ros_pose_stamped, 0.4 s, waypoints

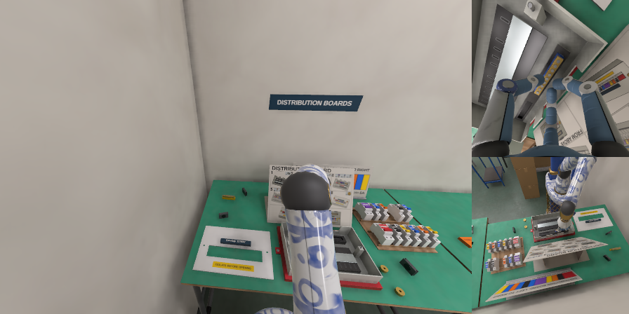R 500 -116 78, -7 3 -100, 100 0 -7, 13, tips 0 -20 146, 9 8 142, -10 8 142. Base. Camera 30 157 720, 86 6 -51, 7 -100 0
pose: {position: {x: 0.4995, y: -0.1162, z: 0.0777}, orientation: {x: -0.706, y: -0.708, z: 0.012, w: 0.035}}
gripper: {position: 0.0133}
thumb: {thumb_x: 0.0000, thumb_y: -0.0195, thumb_z: 0.1457}
index: {index_x: 0.0085, index_y: 0.0079, index_z: 0.1420}
middle: {middle_x: -0.0097, middle_y: 0.0084, middle_z: 0.1419}
base: {forward: 0.0000, left: 0.0000, turn_left: 0.000}

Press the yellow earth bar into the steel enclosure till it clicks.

pose: {position: {x: 0.5168, y: -0.0380, z: 0.0981}, orientation: {x: -0.705, y: -0.708, z: 0.013, w: 0.037}}
gripper: {position: 0.0325}
thumb: {thumb_x: 0.0000, thumb_y: -0.0238, thumb_z: 0.1460}
index: {index_x: 0.0203, index_y: 0.0125, index_z: 0.1462}
middle: {middle_x: -0.0208, middle_y: 0.0124, middle_z: 0.1464}
base: {forward: 0.0000, left: 0.0002, turn_left: 0.000}
